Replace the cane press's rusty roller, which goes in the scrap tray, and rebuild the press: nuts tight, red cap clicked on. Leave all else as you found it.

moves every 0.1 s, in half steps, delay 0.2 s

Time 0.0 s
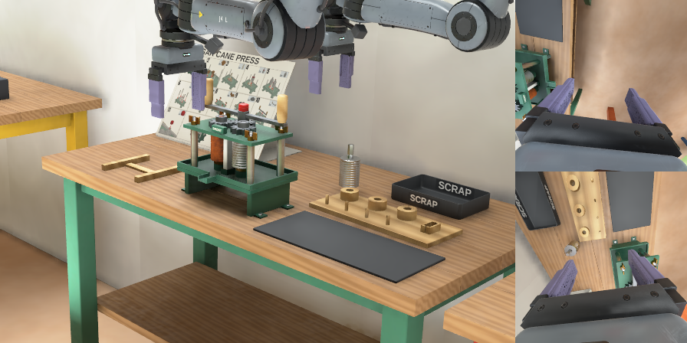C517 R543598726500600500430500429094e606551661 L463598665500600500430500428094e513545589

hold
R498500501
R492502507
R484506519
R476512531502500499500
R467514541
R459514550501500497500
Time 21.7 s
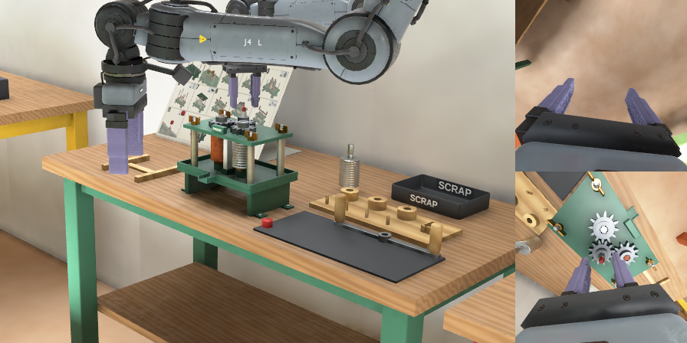C517 R494614744501600500404501473041e561548684 L451598576500600500492500400094e538545549

R500520500
hold
hold
hold
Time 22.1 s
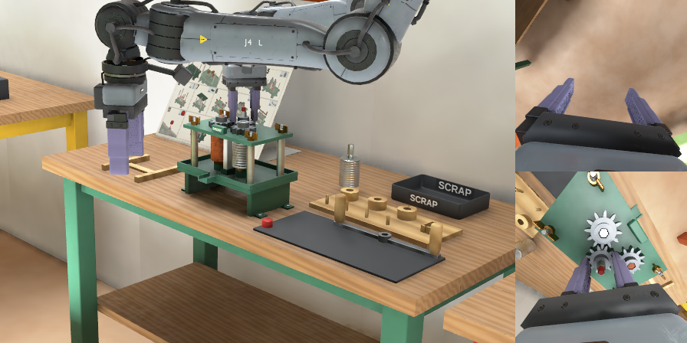C517 R494621744500600500404500473034e561547685 L451598575500600500492500400094e538545549

hold
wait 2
R499484498
R499468498
R500458500
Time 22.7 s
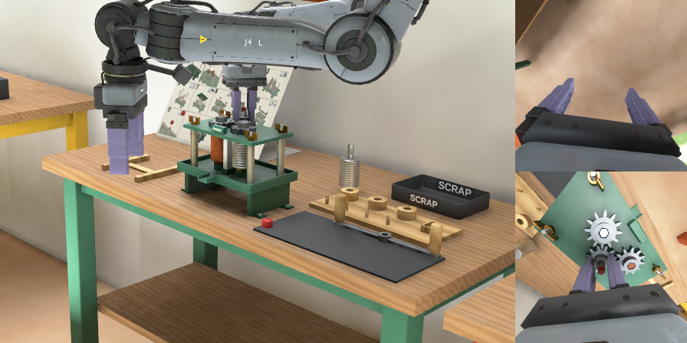C517 R495620744500600500404500473025e561547685 L451598575500600500492500400094e538545549

R500454500
R499450498
R503452490
R518466457
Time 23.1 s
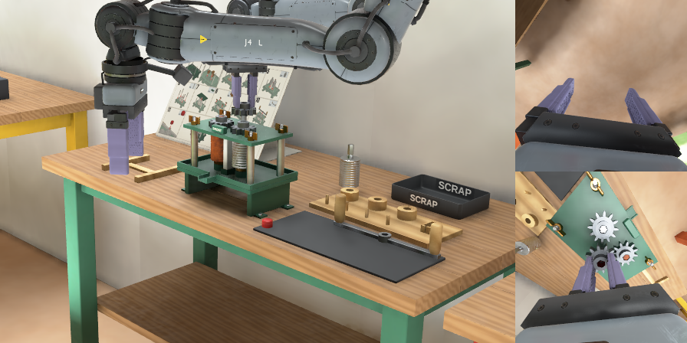C517 R495612744499600500404499473025e561548683 L451598575500600500492500400094e538545549

R533486419
R542508392
R542522387
R543534389
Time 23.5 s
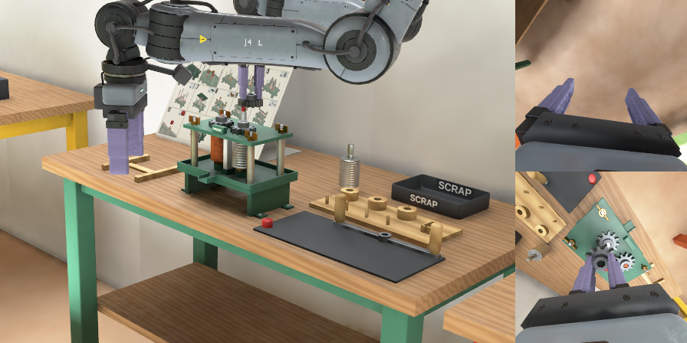C517 R500605731499600500404499473025e567551674 L451598575500600500492500400094e538545549

R543544391
R538566404
R530588422
R524602435
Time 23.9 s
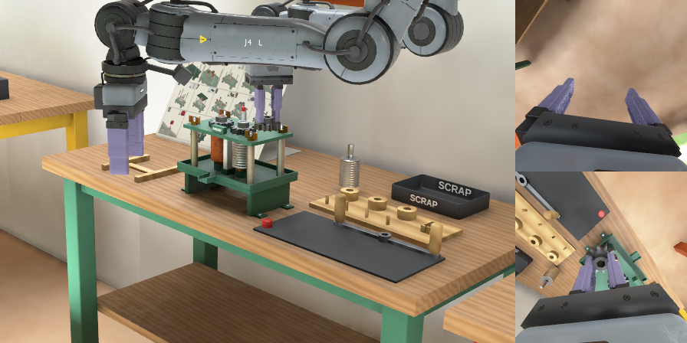C517 R509614706500600500404500473025e584554660 L451598575500600500492500400094e538545549

R524606439e528496511
R524608439
R523606444
R518600452
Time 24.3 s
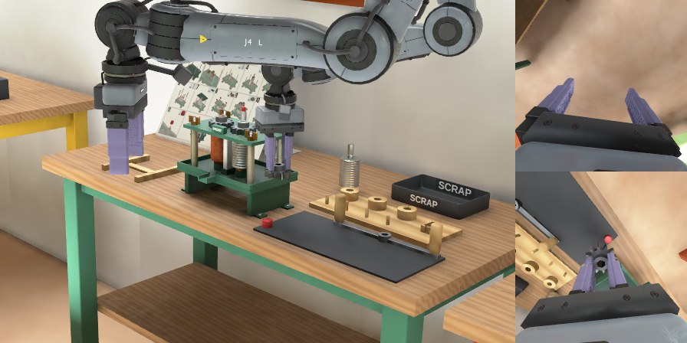C517 R515637691500600500404500473025e594553659 L451598575500600500492500400094e538545549

R512590465500500500500
R507566484
R500540496
R500518500
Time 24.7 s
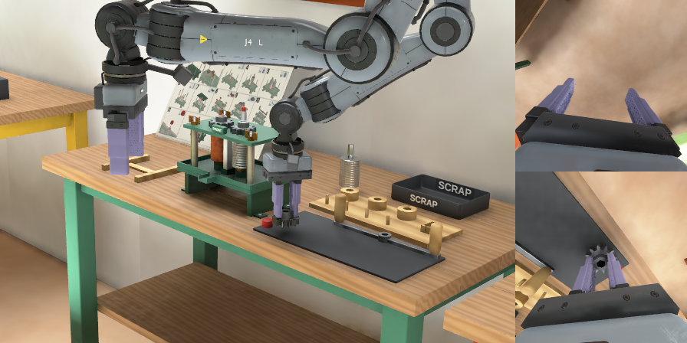C517 R519659682500600500404500473025e592553661 L451598575500600500492500400094e538545549

hold
hold
hold
R501500502500500500516
hold
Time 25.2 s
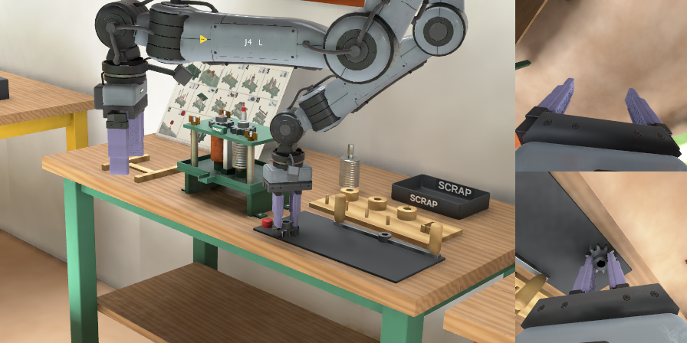C517 R519663682500600500404500473025e588553661 L451598575500600500492500400094e538545549

hold
R500500500
hold
hold
hold
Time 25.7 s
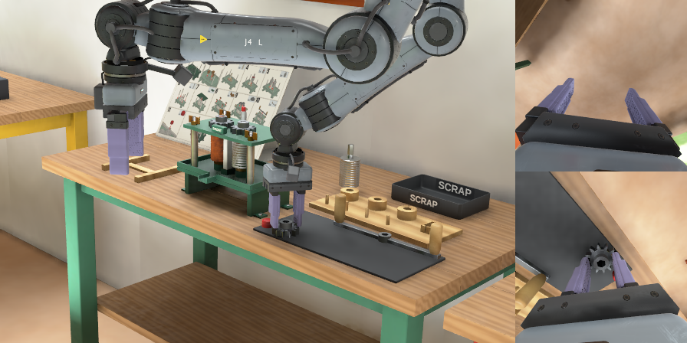C517 R519663682500600500404500473041e588553661 L451598575500600500492500400094e538545549

hold
R498484501
R496462506
R490440523500496500500
R482422541500492500500
R472412556499492498500
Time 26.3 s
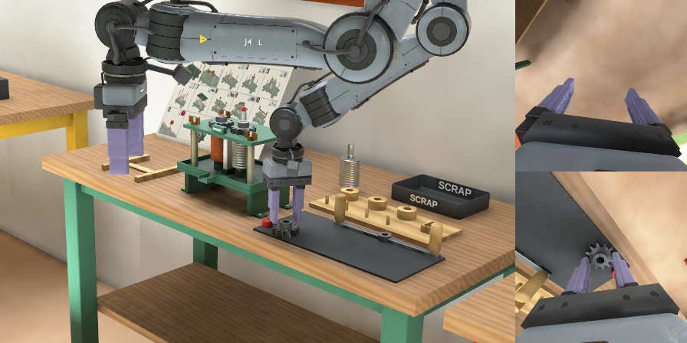C517 R518659682500600500404500473041e591553661 L451598575500600500492500400094e538545549

R469410564499492498500
R466408567500490500500
R468408568500490500500
R467410569500490500500
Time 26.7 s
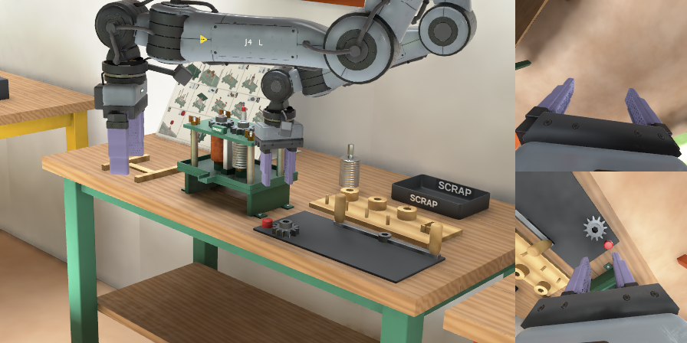C517 R513640694500600500405500468041e591553661 L451598575500600500492500400094e538545549

R462418573500488500500
R456442586499486498500
R454468597499486498500
R455490595502486499500
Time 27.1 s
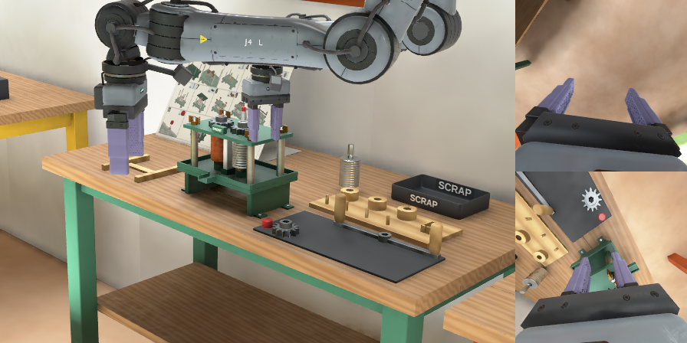C517 R505620709499600500409499460041e582553663 L451598575500600500492500400094e538545549

R463506577502488499500
R479518545500494500500
R491524516500498500473
R499520503
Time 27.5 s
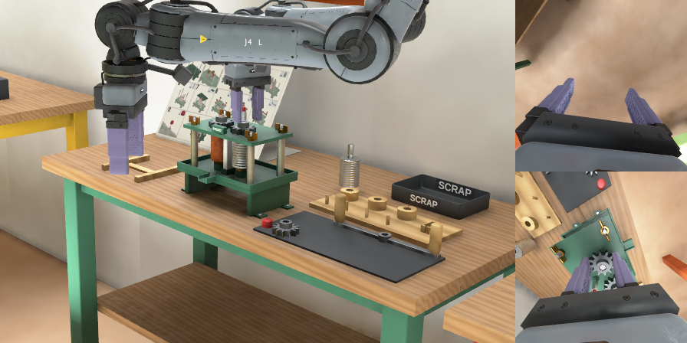C517 R496617729500600500413500450041e567551676 L451598576500600500492500400094e538545549

R500506500
R500500500501500502500
hold
hold
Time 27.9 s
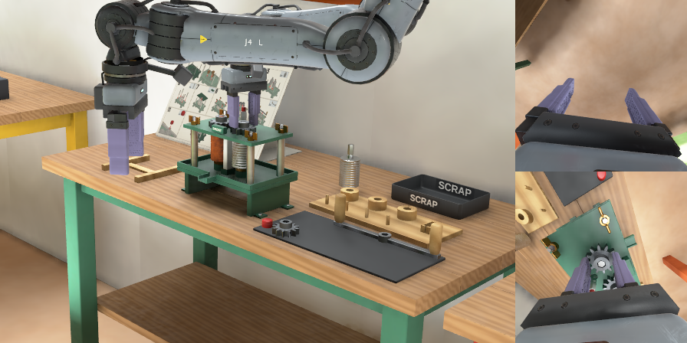C517 R495621731501600500414500449041e566550679 L451598575500600500492500400094e538545549

hold
hold
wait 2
R500484500
R500468500
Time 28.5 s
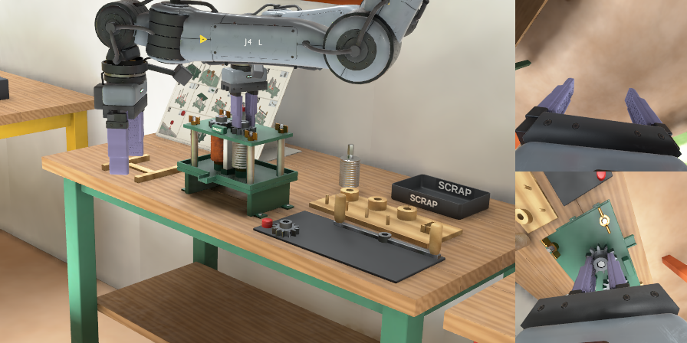C517 R495621731500600500414500449025e566550679 L451598575500600500492500400094e538545549

R500456500
R506454493
R531460469
R557472442
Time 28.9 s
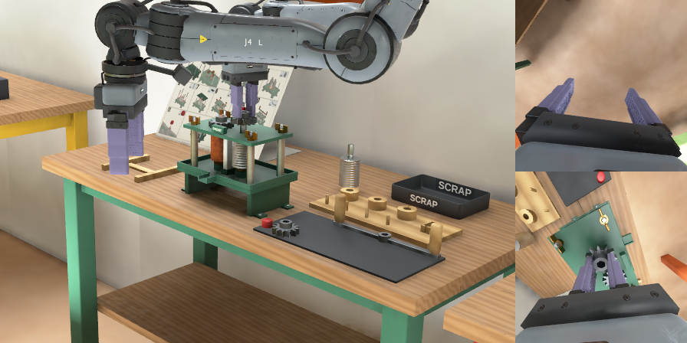C517 R495613731500600500414500449025e566550677 L451598575500600500492500400094e538545549

R575498422
R580520418
R577548423
R569570428
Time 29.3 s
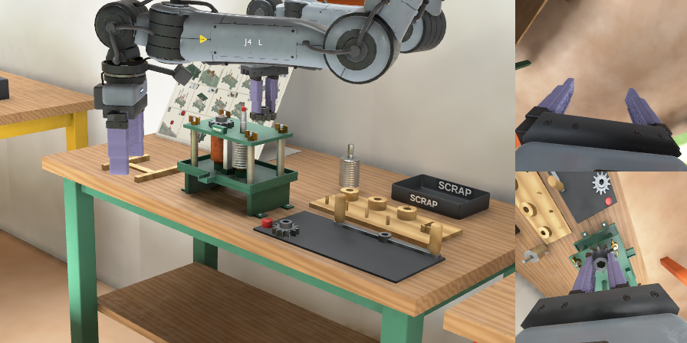C517 R508610717500600500414500449025e576553664 L451598575500600500492500400094e538545549

R563582435
R561588436e577488500
R562588437
R562588437
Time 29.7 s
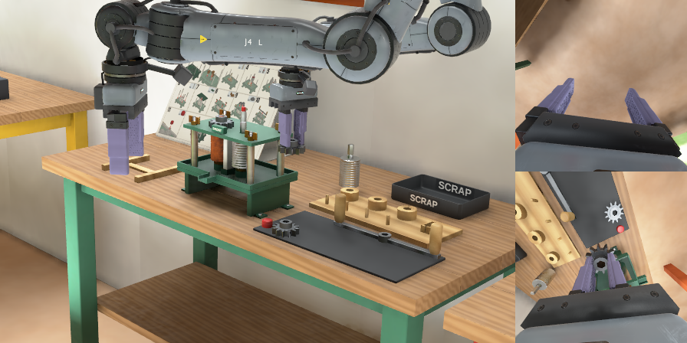C517 R523626701500600500414500449025e596552655 L451598575500600500492500400094e538545549

R560588438
R557586442
R544582457
R526574473
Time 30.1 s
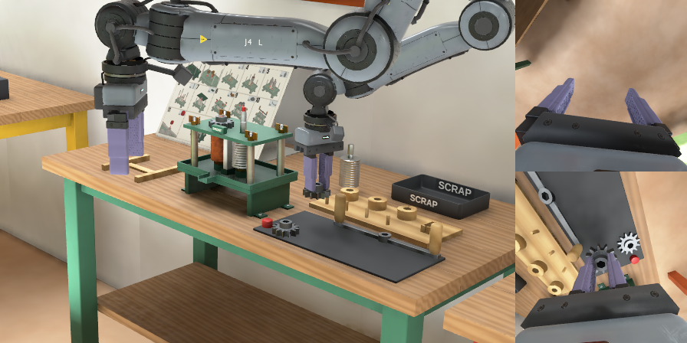C517 R537646688500600500414500449025e610549658 L451598575500600500492500400094e538545549

R510556487
R503538497
R500518500
R500504500
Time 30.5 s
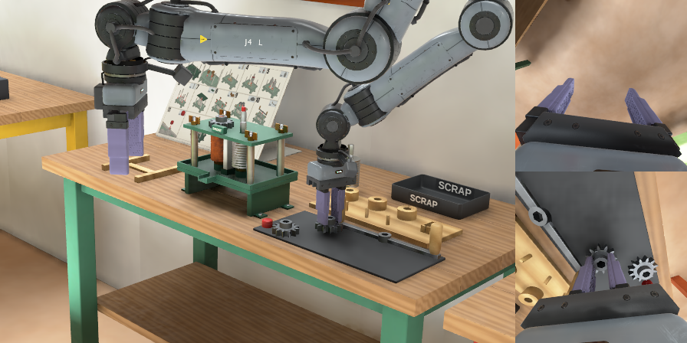C517 R542661682500600500414500449025e609549660 L451598575500600500492500400094e538545549

hold
hold
R500500500500500500516
hold
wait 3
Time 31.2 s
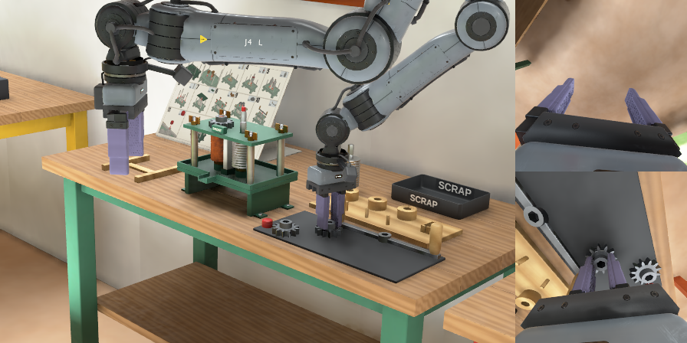C517 R542663682500600500414500449025e608550661 L451598575500600500492500400094e538545549

hold
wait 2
R500476500
R497448503
R484424519
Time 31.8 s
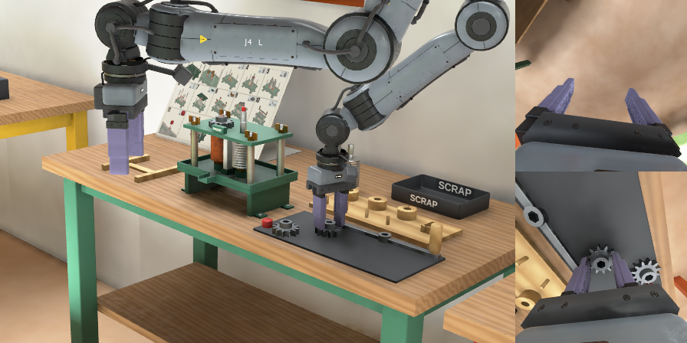C517 R542663682500600500414500449041e608550660 L451598575500600500492500400094e538545549

R463406538
R444404556
R435412566
R431416570
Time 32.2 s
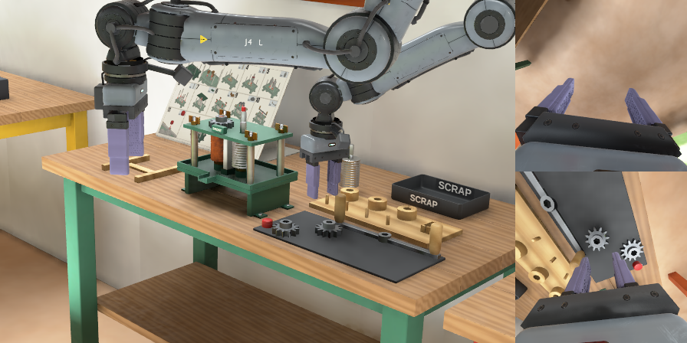C517 R537644688500600500414500449041e612548658 L451598575500600500492500400094e538545549

R431418570
R431420572
R429424572
R425436577
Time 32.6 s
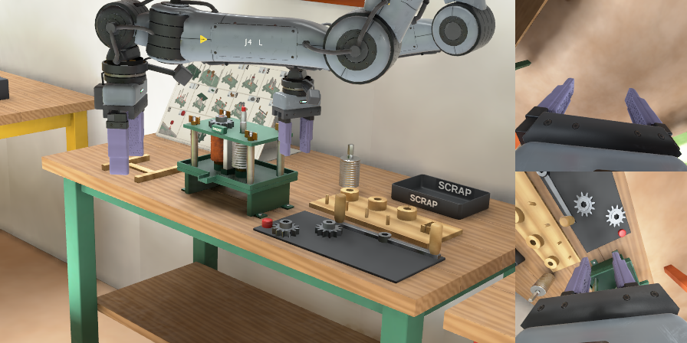C517 R521626703500600500414500449041e598552656 L451598575500600500492500400094e538545549

R419450583
R416460588
R414468589
R413478590500498500500
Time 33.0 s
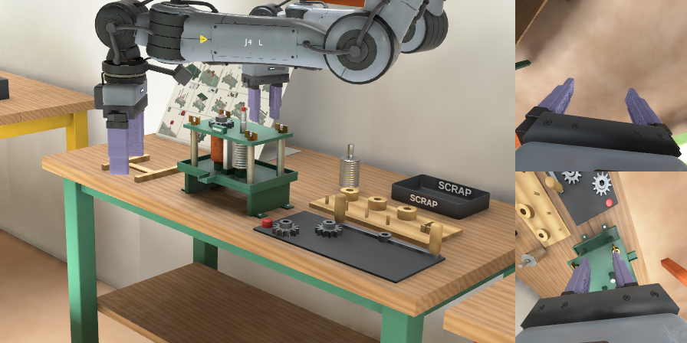C517 R504613721500600500414500449041e578553665 L451598575500600500492500400094e538545549

R416490586
R434524567
R458556542
R483560517
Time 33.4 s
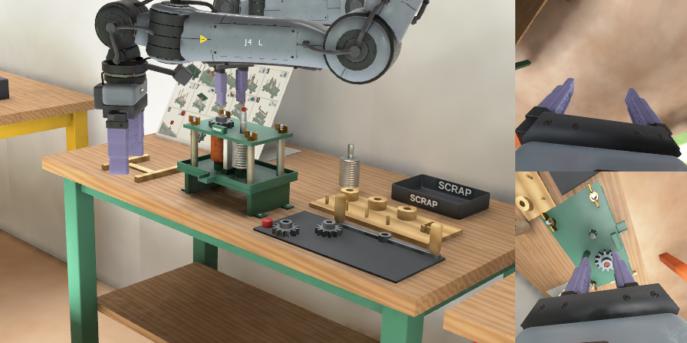C517 R485609740500600499414500449041e558546684 L451598576500600500492500400094e538545549

R496544506503500501473
R500524500
hold
R499500498
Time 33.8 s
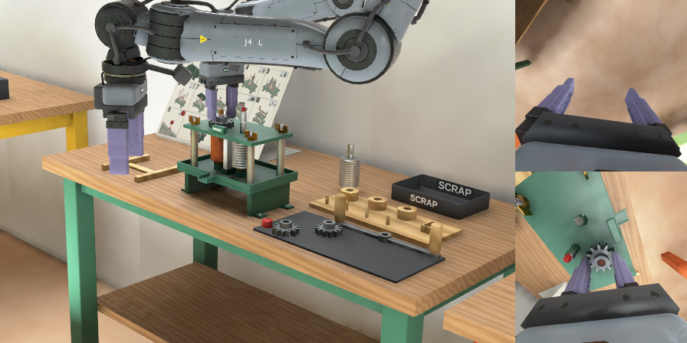C517 R482620744501600500414501449041e551540693 L451598575500600500492500400094e538545549

R501502497
hold
hold
hold
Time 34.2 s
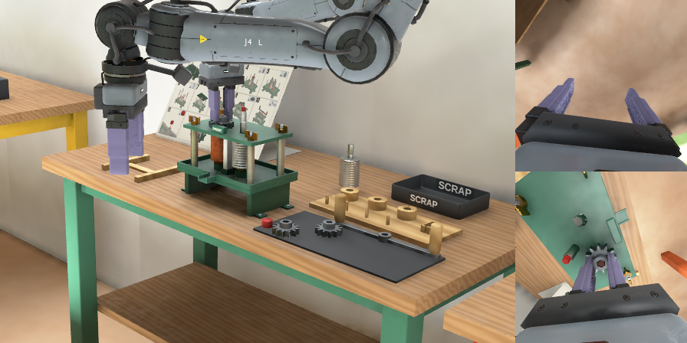C517 R481620744500600500414500449025e551541693 L451598575500600500492500400094e538545549

R499478498
R501450497
R507418491
R516406475498498501500
R538444442498496501500
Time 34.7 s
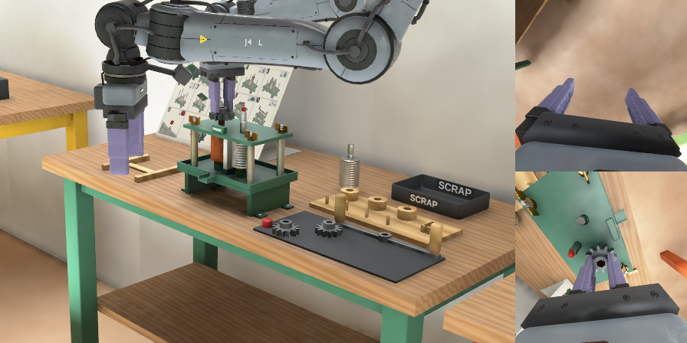C517 R482613744500600500414500449025e552542691 L451598575500600500492500400094e538545549

R560492410499494498500
R572520393499494498500
R568524394500492500500
R566526399500492500500
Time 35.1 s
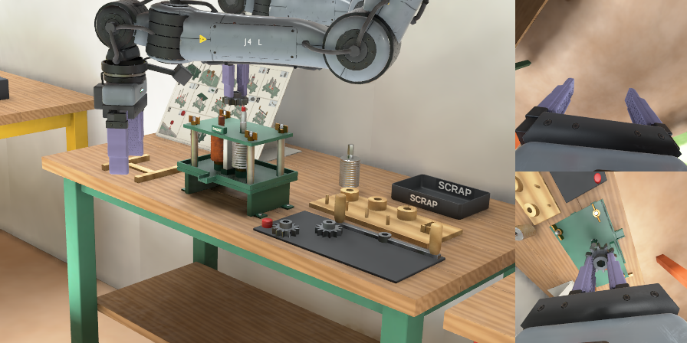C517 R492604728500600500416500446025e561549677 L451598575500600500492500400094e538545549

R566534399500492500500
R562552405500494500500
R557570414497494499500
R551582422497494499500
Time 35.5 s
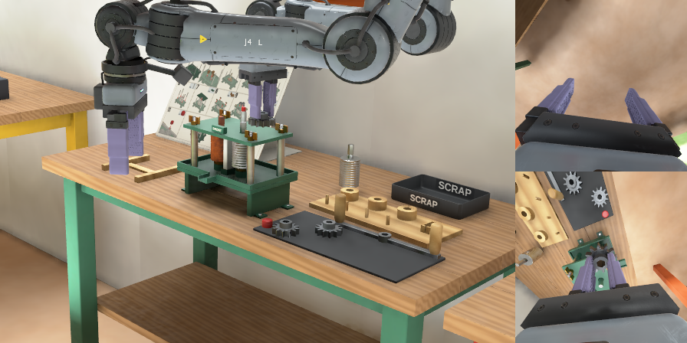C517 R505610709500600501419500441025e581553660 L451598575500600500492500400094e538545549

R548588425500496500500e571492522
R547590428501496502500
R548590430498494501500
R547592428498494501500
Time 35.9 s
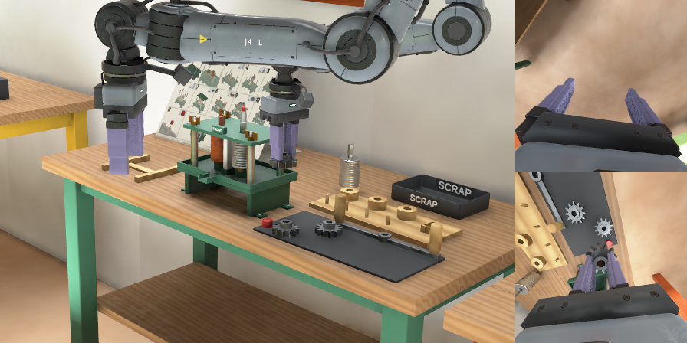C517 R518630689500600501422501438025e598552660 L451598575500600500492500400094e538545549

R544590431500496500500
R534586450500498500500
R521578470500498500500
R508558486
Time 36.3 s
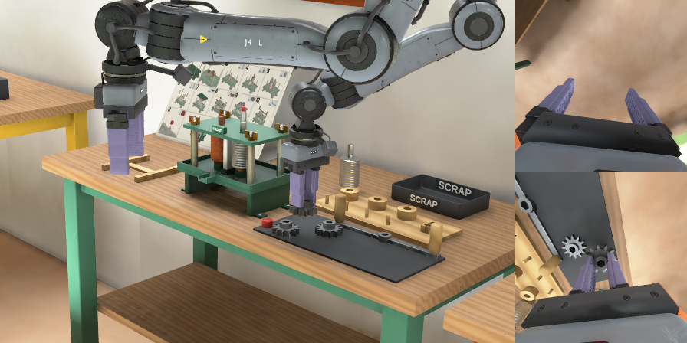C517 R527648675500600500424500435025e606550666 L451598575500600500492500400094e538545549

R504538494
R500518500
hold
hold
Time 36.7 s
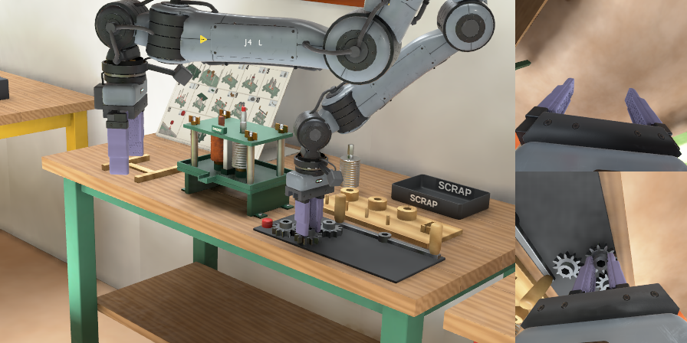C517 R530663671500600500424500435025e601551667 L451598575500600500492500400094e538545549

R500500500500500500516
hold
hold
hold
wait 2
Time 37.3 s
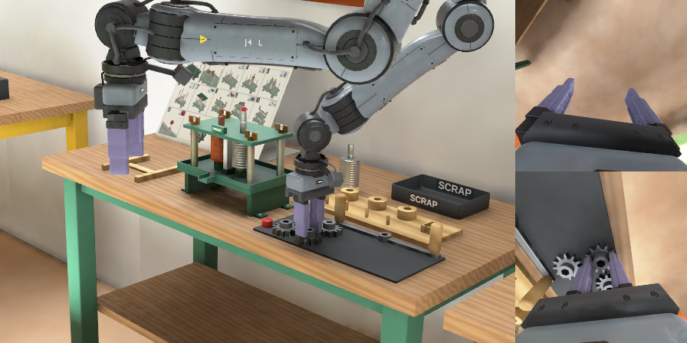C517 R530663671500600500424500435038e601551667 L451598575500600500492500400094e538545549

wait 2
R497476503500498500505
R492452514500496500500
R480434542500490500500
R462422568500484500500
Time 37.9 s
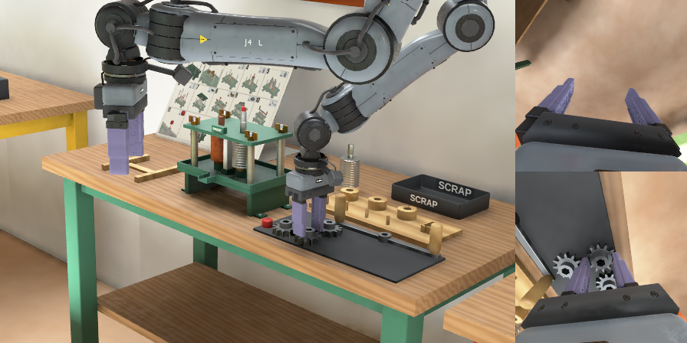C517 R530661671500600500425500434041e602551667 L451598575500600500492500400094e538545549

R453416585500480500500
R452418587500478500500
R450420588500478500500
R450418588500478500500
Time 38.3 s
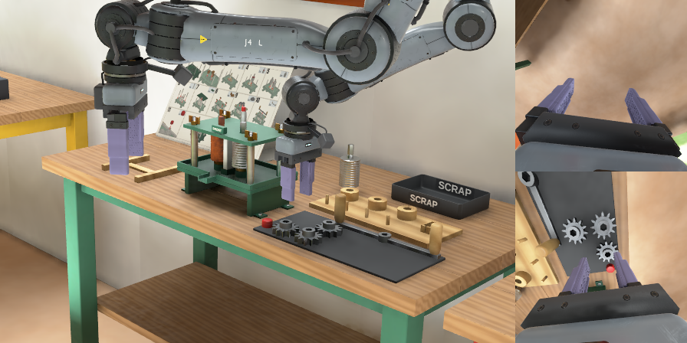C517 R523644684500600500432500426046e603551668 L451598575500600500492500400094e538545549

R450418588500478500500
R450420588499478498500
R451422590499478498500
R449424590502478499500
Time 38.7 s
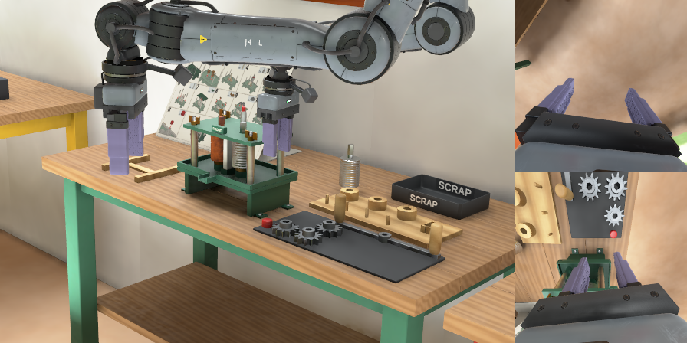C517 R513628701499600500444500417046e589553666 L451598575500600500492500400094e538545549

R452430587502480499500
R456438579500482500500
R469460557500486500500
R483482533501492497500
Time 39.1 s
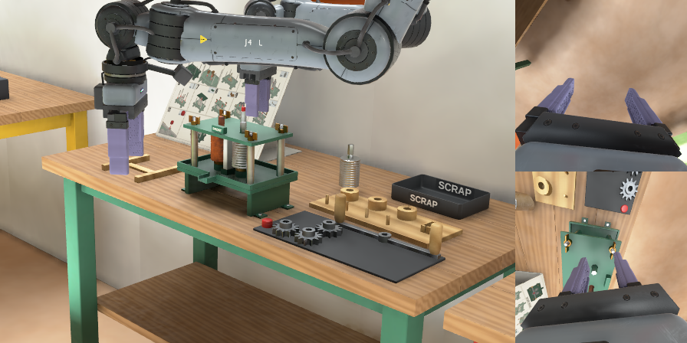C517 R502611721499600500459500409046e568552670 L451598575500600500492500400094e538545549

R494496513
hold
R500500500
hold
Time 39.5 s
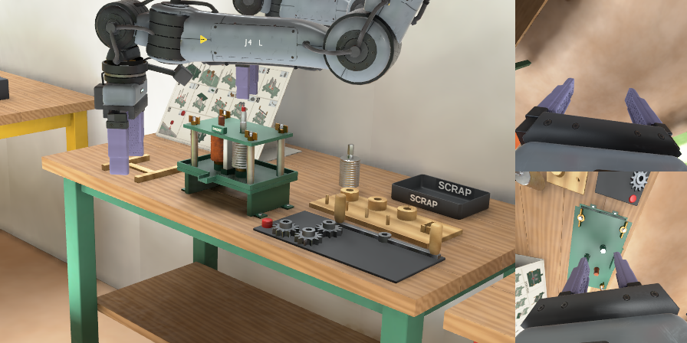C517 R496603732500600500468500405046e560549676 L451598575500600500492500400094e538545549

hold
R493500505501498502500
R479498519499492503500
R464494540496488501500
R453488561496484501500e465472559
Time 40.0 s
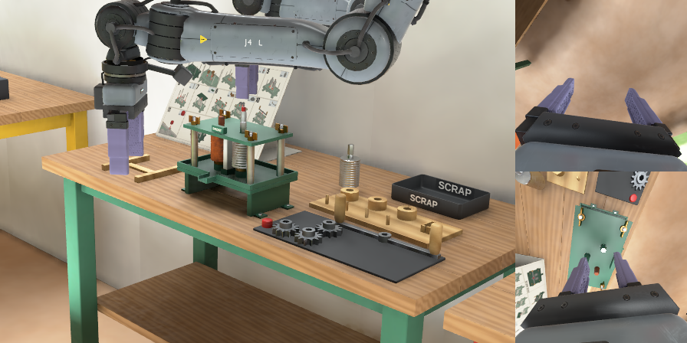C517 R496603732500600500468500405046e560549677 L451598575500600500492500400094e538545549

R453486578498482501500e466466567
R461484588501482502500e467458571
R470480595503484501500e471454569
R483480588504488500500e476456561
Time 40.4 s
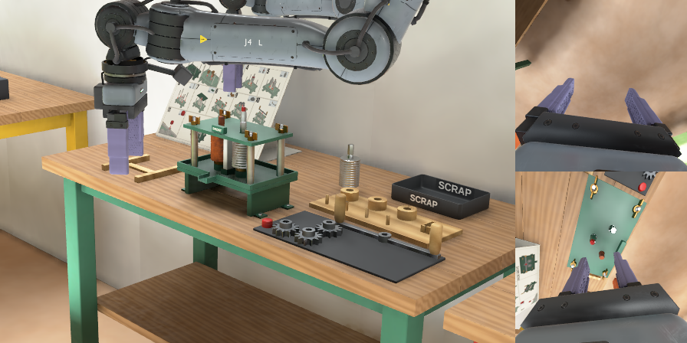C517 R487602744500600497479497402046e553543689 L451598575500600500492500400094e538546549

R493484571504492499500e484464547
R501490547504494499500
R502494521
hold
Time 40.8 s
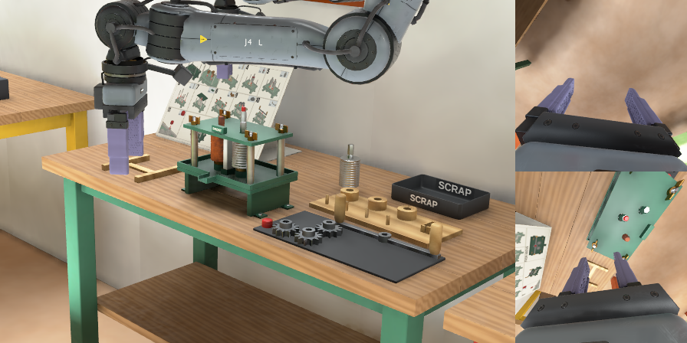C517 R483598763500600499489499401046e547533703 L451598576500600500492500400094e538545549

hold
R500502500
R500506500 L500506500
R500518500e499518498 L500518500e500518500
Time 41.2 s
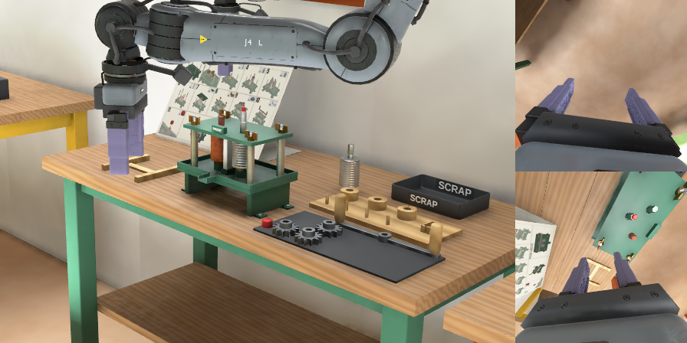C517 R483597766500600500490500400046e547532705 L451598575500600500492500400094e538545549

R500534500e499536498 L500532500e500536500
R502546499e500544500 L502546499e500544500
R500550500e501540502 L500550500e500542500
R500548500e501540502 L500548500e500540500
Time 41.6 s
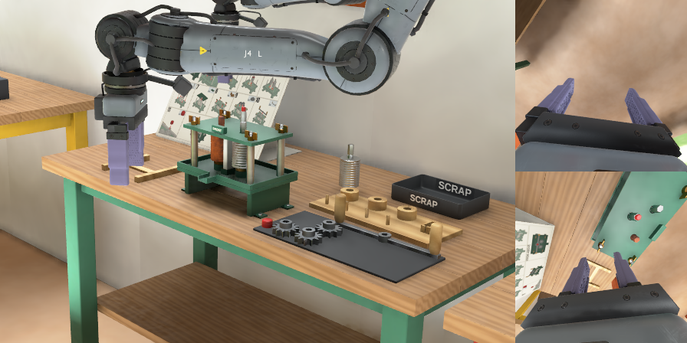C517 R483603766500600500490500400046e547536705 L451604575500600500492500400094e538549549

R500540500e500540500 L500540500e500540500
R500538500e500540500 L500538500e500540500
R498538501e499540498 L500538500e500540500
R500540500e500540500 L500540500e500540500
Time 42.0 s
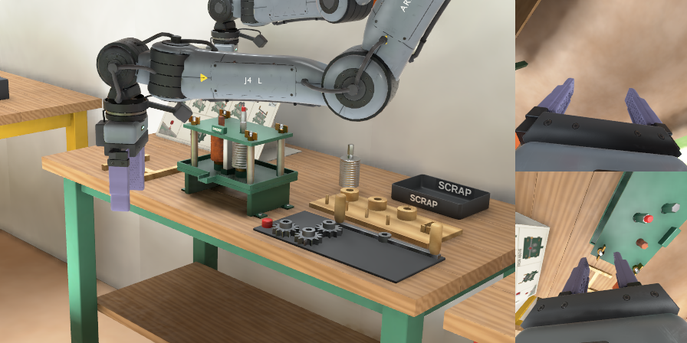C517 R483613766500600500490500400046e547545705 L451614575500600500492500400094e538558549

R500536500e500540500 L500538500e500540500
R500528500e499542498 L500528500e500540500
Re499526496 L500512500e500524500
R500502500
